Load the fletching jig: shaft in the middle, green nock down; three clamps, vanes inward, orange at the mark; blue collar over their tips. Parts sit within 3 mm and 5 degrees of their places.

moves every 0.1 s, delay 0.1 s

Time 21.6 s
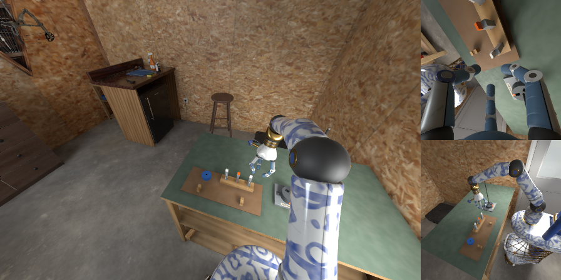C540 R556642363484595475596521520043t500470646i526515647m475514646e550553301

R487517512490500496500
R494517505495500498500
R498514502498500499500
R500507500
R500502500
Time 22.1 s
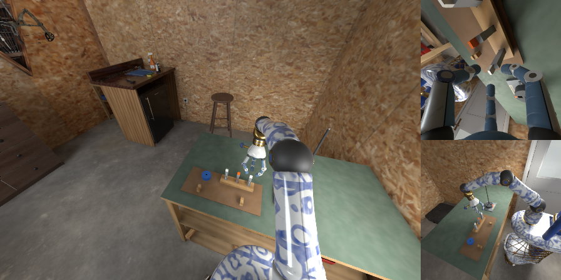C540 R552649367489592462597519517043t500470646i526515647m475514646e547566314

hold
hold
R500503500t500505500i495497500m505498500
R501507500t500511500i490495500m510495500
R501514500t500512500i489494500m510494500
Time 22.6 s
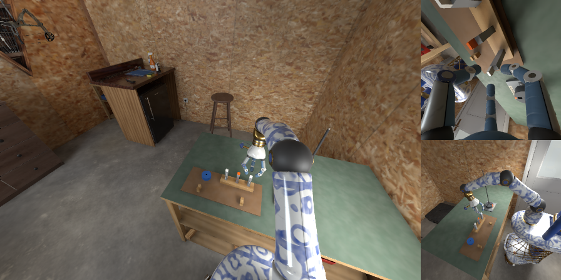C540 R552650367489592463597519517039t500473646i524514647m476514647e547566314

R501519500t500512500i489494500m510494500
R501520500t500502500i498499499m502499499
R501518500501500500500t500505498i493496497m507496497
R500513500t500501500i496498500m501500500
R500507500t500503499i496498499m504498499
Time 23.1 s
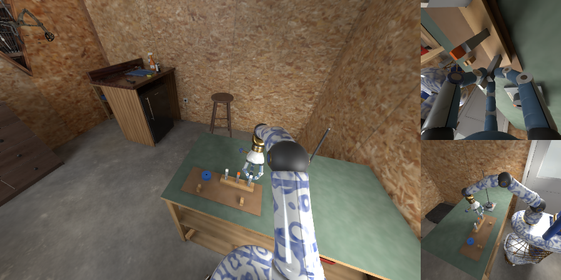C540 R552659367489592463597519517015t500484646i513507645m487508646e547569316

R500503500t500507497i493496496m508495496
Rt500510495i489494493m513491492
hold
Rt500508497i494496497m509493495
Rt500506497i496498498m507494496
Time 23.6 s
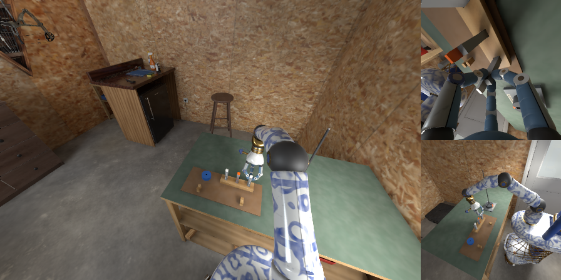C540 R552661367489592463597519517010t500486646i508505644m488508645e547569316

hold
Rt500506497m507493496
R500496499
R500491499
R500483500
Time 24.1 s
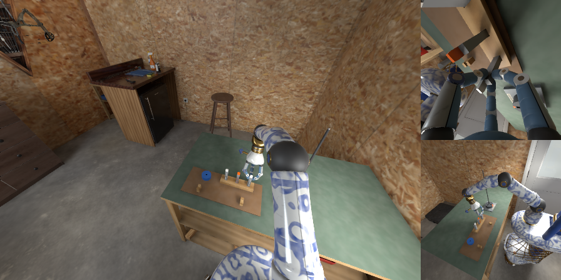C540 R552660366489592463597519517010t500486646i509505644m488508646e547569316

R500477500
R500477500
R500483500
R500490500t500507497i499499499m506491496
hold
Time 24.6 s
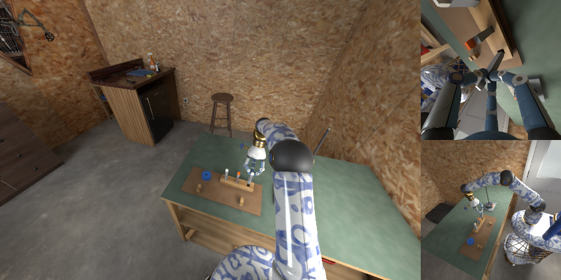C540 R552650367489592463597519517007t500486646i505503642m489509645e547566314

Ri498499499m506490495
hold
R500500499t500508497i498499499
R500497493500503501500t500508496
R501494484499506501500m507490495
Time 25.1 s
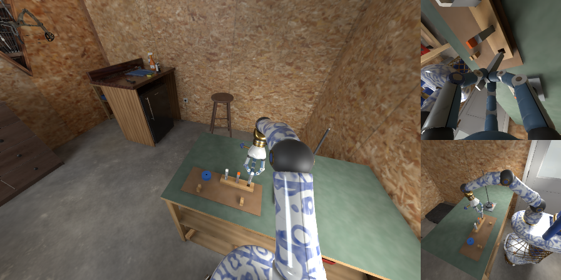C540 R552650366488592463597519517006t500486646i504502642m489508645e547565313

R504489470499511501500t500509496
R506486459499515501500i498498499m508489494
R510483453499518501500t500510495i497498498m508488493
R514482451498520501500
R519483452498520501500
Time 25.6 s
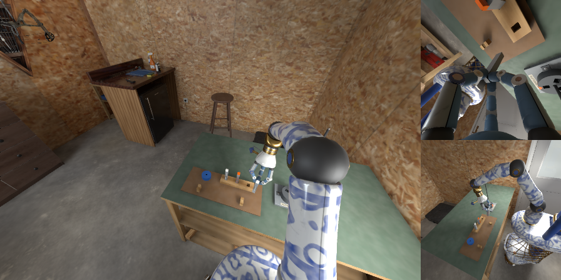C540 R555643348478592466598521492005t500486646i503502641m489508645e548553300

R524484454498519501500
R531485457498519501500
R536486461497520501500
R542487465497520501500
R547489471498519501500m507487493
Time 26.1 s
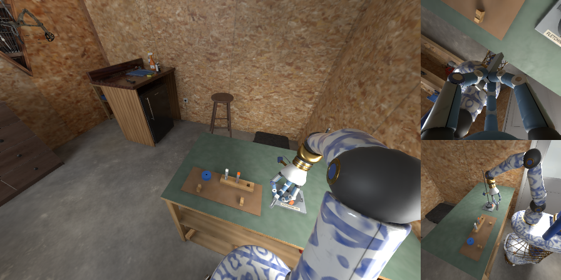C540 R569635325465590474588522458005t500486646i503502641m489508645e552542281

R551492478498518501500
R554495487498517501500
R555499497498516501500
R553502507499514500500
R549506519499512500500
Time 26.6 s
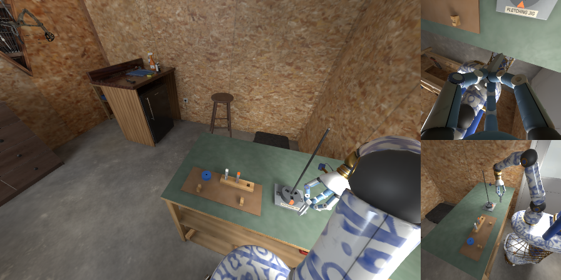C540 R597632318456589485569522432005t500486646i503502641m488507645e562544282

R543510530499510500500
R534513540499508500500i499500499
R525515546500506500500
R515516549500505500500
R507518549
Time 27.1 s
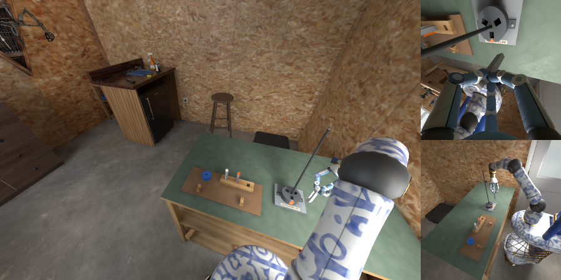C540 R615638336454588490558521421005t500486646i503502641m488507645e578560297

R500518541501502499500
R494517529
R492513515
R493509506
R496504501
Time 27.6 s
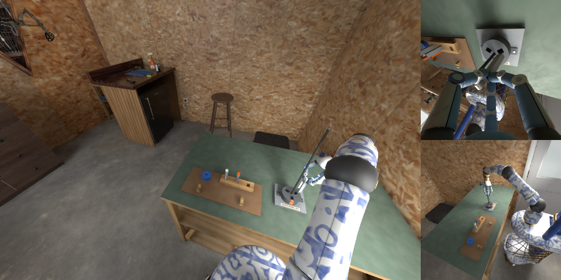C540 R615647351454588491556521420005t500486646i503502641m488507645e582572306

hold
hold
hold
R500501500501499501500
R499502499502499501500
R499505499502498501500i500500501m508486493
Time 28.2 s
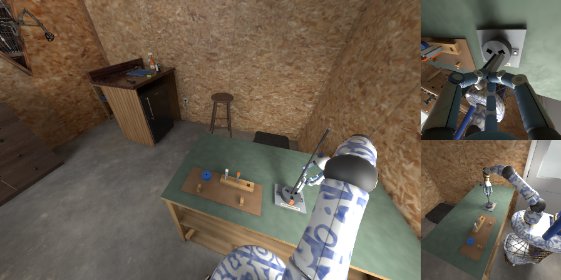C540 R614647352454588492556522420005t500486646i503502641m488507645e582572307

R498506499502497501500
R499508499502497500500
R499508499502498500500
R499509499
R500510500
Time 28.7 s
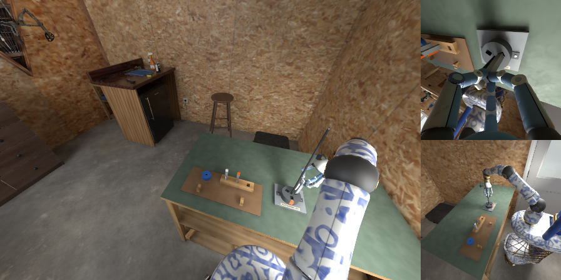C540 R613651351453588493559525423005t500486646i503502642m488507645e582572306

R500510500
R500510500
R500508500
R500505500
hold
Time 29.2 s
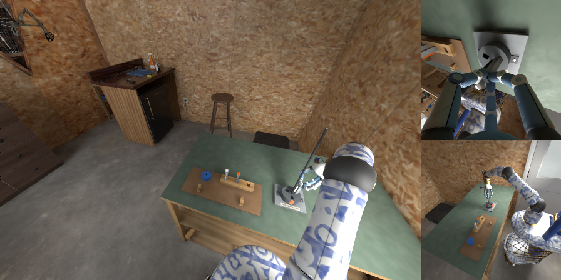C540 R613656351453588493559526424005t500486646i503502642m488507645e583574307

hold
R500500500
hold
Rt500508496i500499499m507492495
Rt500503499i500500499m502497499
Rt500499500i501500500m499500500
Rt500499500i501501501m499500500
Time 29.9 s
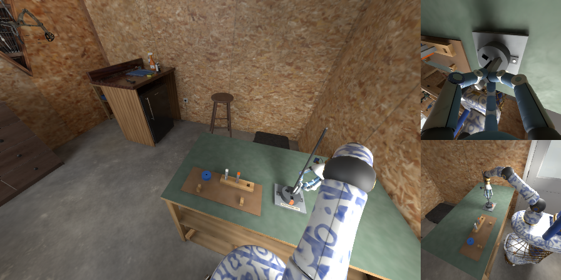C540 R613657351453588493559526424006t500485646i503502641m488508645e583574307

Rt500498500i502501501m498500500
Rt500498500i503502501m498501500
Rt500494500i508505502m494502500
Rt500489500i516509503m489506500
Rt500489500i518510504m489506501
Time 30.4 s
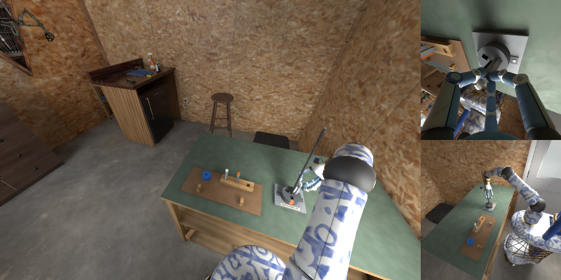C540 R613657351453588493559526424013t500481646i506504642m485509646e583574307

Ri514508503
Ri509505502
hold
hold
hold
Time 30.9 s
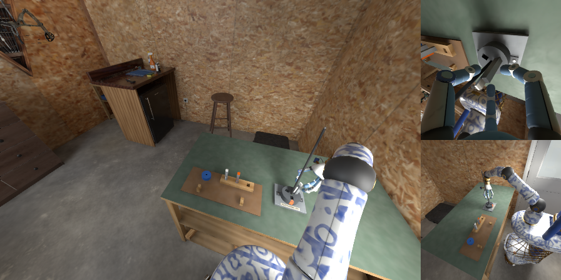C540 R613657351453588493559526424042t500471646i524514646m474515647e583574307

hold
R501499500
R502497500
R506493501
R510488501
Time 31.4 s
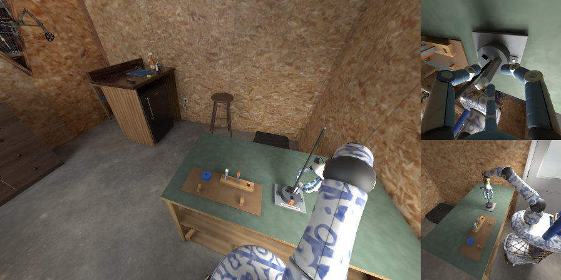C540 R613657351453588493559526424043t500471646i525515646m474515647e583574307

R512483498
R511479492
R505478479500499500500
R497479466500498500500
R489481457500497500500
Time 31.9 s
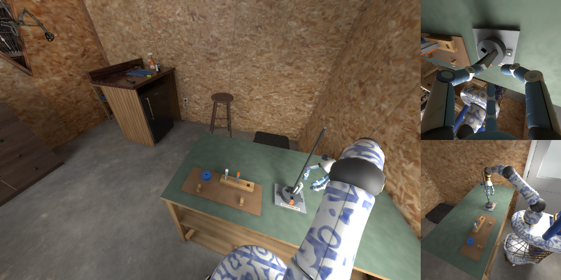C540 R618648347453588493560526424043t500471646i525515646m474515647e584572304

R483482452500496500500e476463477
R476483453500494500500
R470484456500493499500
R463485464499491499500
R457486473499490499500
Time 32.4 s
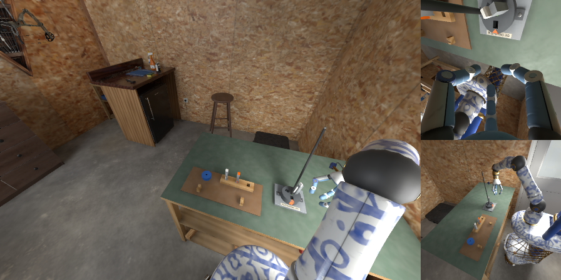C540 R608638324455589491566526429043t500471646i525515646m474515647e572552291

R451489487499489500500
R447492499500487500500
R447495512500486499500
R447497521500486499500
R450500528500487499500
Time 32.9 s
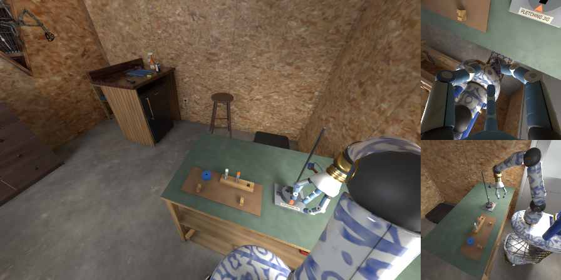C540 R583633319459590482580525445043t500471646i525515646m474515647e557542279

R453503532500487500500
R455504535500488500500
R456505537501488499500
R458506539501487499500
R459506540501487500500
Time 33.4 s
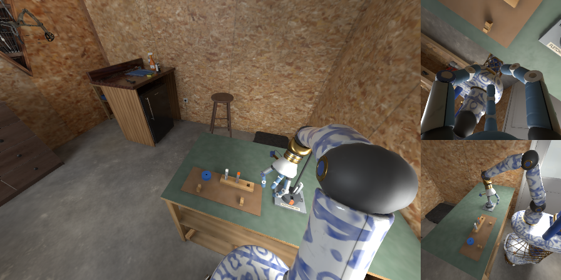C540 R559635336467590473591523465043t500471646i525515646m474515647e550543285

R461507541501486500500
R461508541501486499500
R462508542502486499500
R462509543502485499500
R463510542501484499500
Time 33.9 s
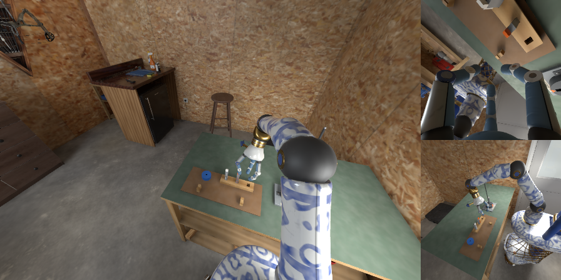C540 R538638357477591466597521490043t500471646i525515646m474515647e543554302

R465512540501484499500
R472516532502487499500
R481519523502490499500
R490517513501494500500
R496513506
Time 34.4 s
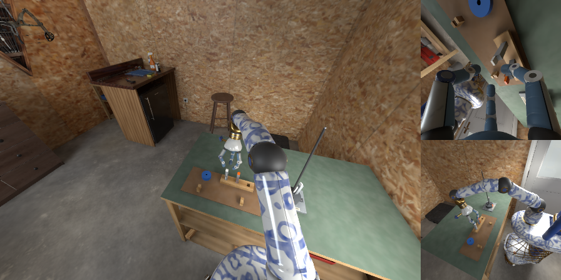C540 R523645374487592463597519513043t500471646i525515646m474515647e534573318

R500507501
hold
hold
hold
R501503501t500505500i495497500m505497500
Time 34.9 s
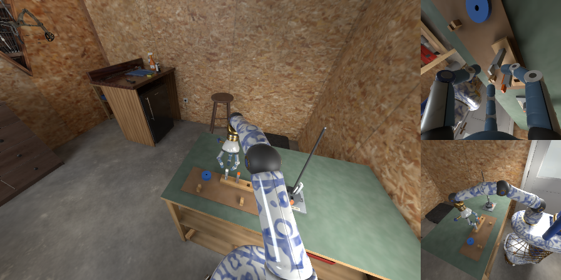C540 R521649377489592463597519517043t500471646i525515646m474515647e534576320

R501508501t500511500i490495500m510494500
R501514501t500512500i490494500m511494500
R500519501t500512500i489494500m511494500
R500520501501500499500t500501500i497498499m503498499
R500518500t500505498i493496497m507496497
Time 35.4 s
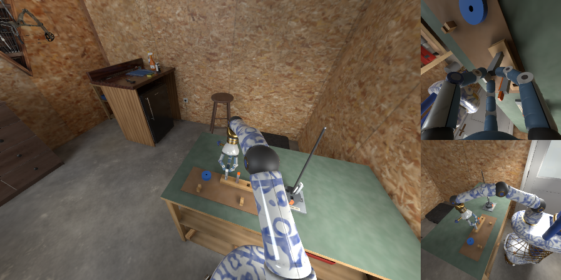C540 R522656377489592463597519517017t500484647i514508647m485509647e534578322

R500513500t500501500i497498500m501499500
R500508500t500503499i497498499m503498499
Rt500506498i494497497m508495496
Rt500510495i490494493m513491492
Ri490494494m513492492
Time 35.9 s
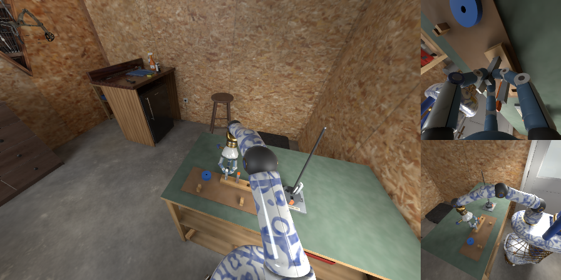C540 R522661377489592463597518517011t500485646i510505645m488508646e533580322

Rt500510496m512491493
Rt500506497i495498498m508493496
hold
R501499500t500506497
R501496500
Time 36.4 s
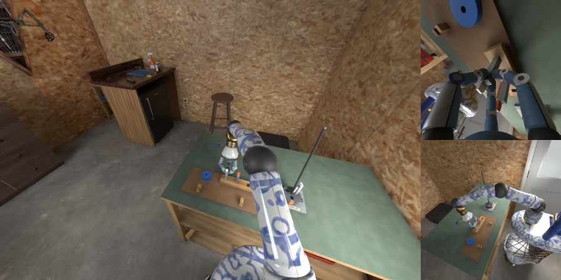C540 R522661377489593464597518517010t500486646i509505644m488508646e533580322

R500491500
R500483500
R500477499
R500478499
R500483500
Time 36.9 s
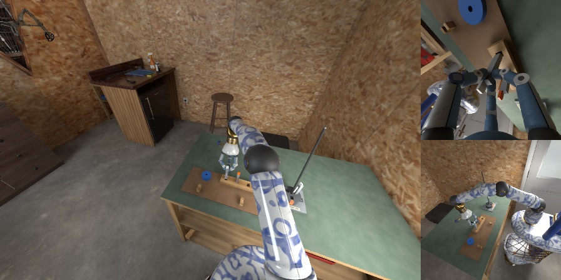C540 R522653377489593464597518517010t500486646i509505645m488508646e533577321

R500490500m508492495
hold
hold
hold
R501498493500497500500
R503495485500494500500
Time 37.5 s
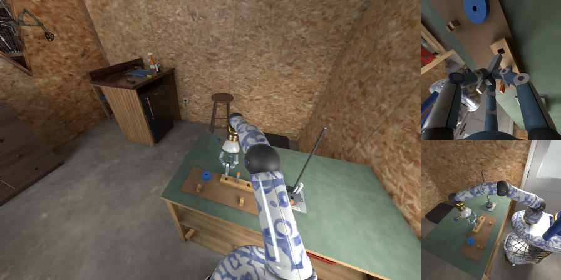C540 R522650377489593464597518517010t500486646i509505644m488508646e534576320

R507490474500490500500
R511488467500486500500t500507497m508491494
R517487465500483500500t500508496i493498496m510490493
R521488468500481500500t500509496i492497496m511489493
R527491474499481500500t500510495m512489492
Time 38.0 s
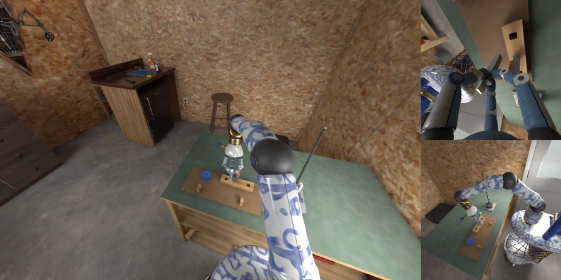C540 R526645364497593463591518536010t500485646i509505644m488507646e534562310

R533493481499481499500
R539495488500481499500
R544497493500481500500
R548500498500481500500
R551502502500482499500t500508496i494498497m510490493
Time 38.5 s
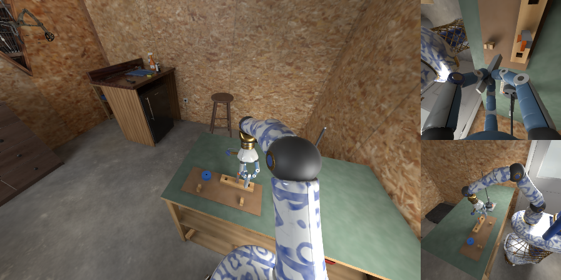C540 R545642355509593464573518565010t500486646i508505644m488507646e539554302

R553502505500484499500t500509496i493497497m511489493
R554503506500485499500t500510495i493497496m512489492
R555503506500486499500
R554503506500488499500
R553503504501489499500
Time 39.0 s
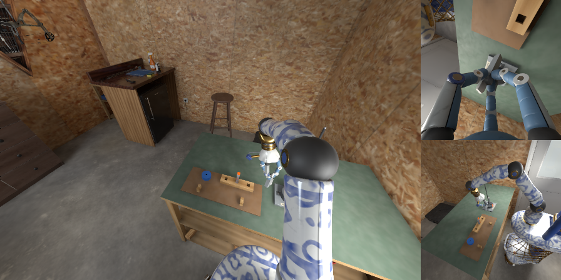C540 R570643357519592467553519583010t500486646i508505644m488507646e548555303

R551505502500490499500
R542506498500492499500
R531509496501495500500
R518509495501497500500t500508496i495498497m510490493
R509507496t500507497i497500499m508491494
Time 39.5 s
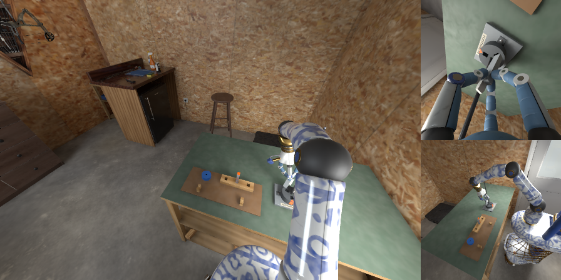C540 R597647357524593471538519591009t500486646i508505644m488507646e557557304

R502503498500500499500
R500501499
Ri497499499
hold
hold
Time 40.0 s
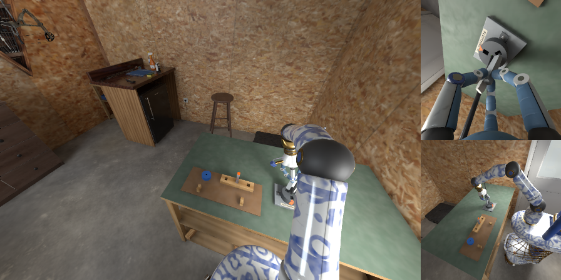C540 R599649356525592471537518591010t500485646i509506645m488507646e557558304

R500500499500499501500
R501502499
R502505498500498502500
R502507498500498503500
R501507498
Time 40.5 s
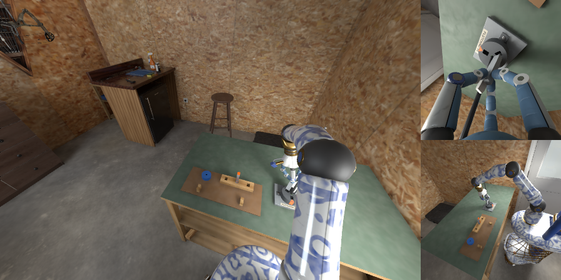C540 R599649356525593472536518592010t500485646i509505645m488507646e558558304

R501507499500499501500
R500508499
R500510499
R500510500
R500510500
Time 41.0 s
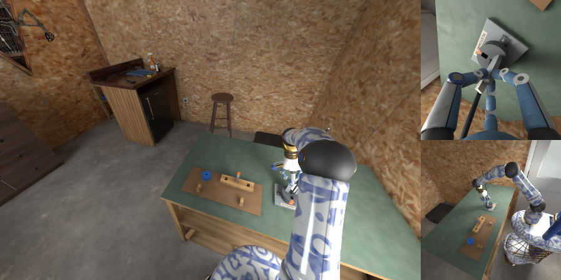C540 R600654355523593472533520592010t500485646i509505645m488507646e559559305

R500508500
R500505500
hold
R500501500
hold
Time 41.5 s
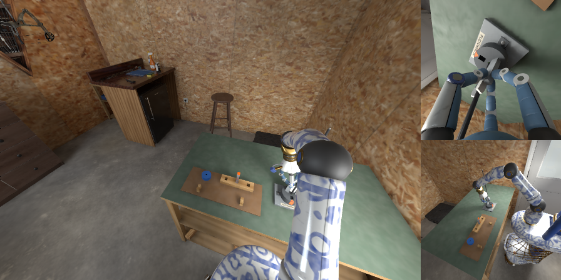C540 R600658355523593472533520592010t500485646i509505645m488507646e559560306

hold
Rt500506498i498499499m507493496
Rt500502499i499500500m502498499
Rt500499500i501500500m499500500
Rt500499500i501501500m499501500
Rt500498500i502501500m499501500
Rt500498500i503502500m498501500
Rt500494500i507504501m495503500
Rt500489500i513507501m490505500
Rt500489500i513507501m490506500
Ri510506501
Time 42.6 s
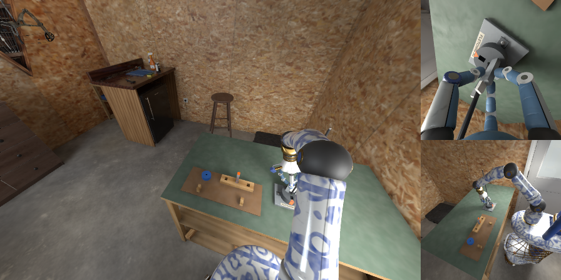C540 R600658355523593472533520592025t500478646i516509645m482511646e559560306

hold
hold
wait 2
R500499500i501500500
R500498501m499500500
R499497502
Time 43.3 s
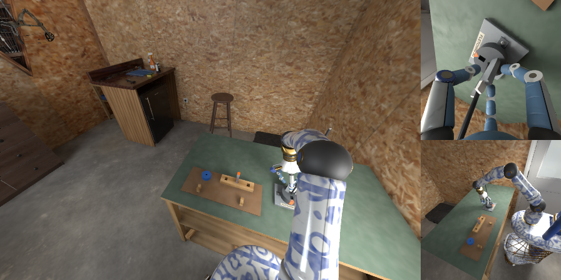C540 R600658355523593472533520592043t500470646i525515646m475515646e559560306

R496494504
R493490507
R489485510500501500500
R484482512500503500500
R477483512499508500500
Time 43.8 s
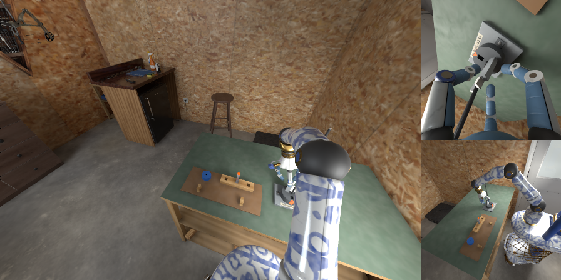C540 R597654358523593472534519592044t500470646i526515646m474515646e558560306

R471487511499513500500
R467492509499516500500
R464495507499518500500
R463496507499519500500
R464496507500520499500
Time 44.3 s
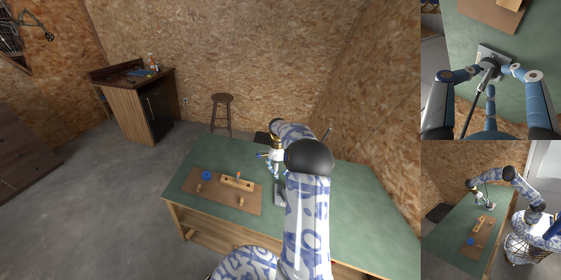C540 R581648363516593467554520582044t500470646i526515646m474515646e553562310

R464497507500520499500
R464497507499519500500
R464496507499519501500
R464496507499519500500
R464496507500519500500
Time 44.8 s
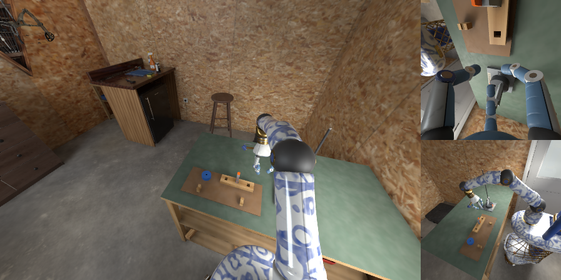C540 R562646367505592462580519557044t500470646i526515646m474515646e547565313

R464496507500519500500
R465496506499519500500
R467499506499518500500
R473505505500515500500
R480510504500511500500
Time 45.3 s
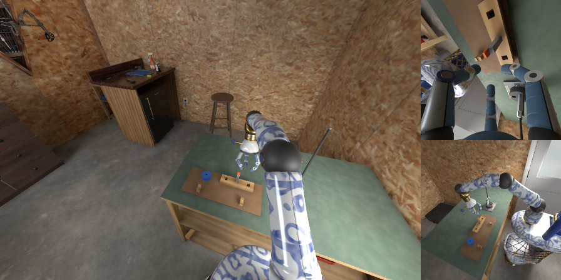C540 R543644371493592462595519527044t500470646i526515646m474515646e541568316

R489512502500506501500
R497512501
R500507500
hold
hold
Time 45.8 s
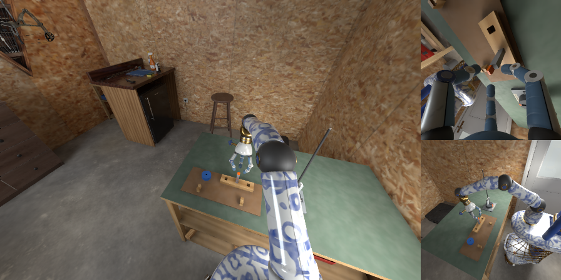C540 R537649372488592463597519517044t500470646i526515646m474515646e540570317

hold
R501502499t500502500i498499500m502499500
R501506499500500499500t500508500i493496500m507496500
R500511500t500512500i490494500m510494500
R500515500t500512500i490494500m510494500
R500517499t500512500i489494500m510494500
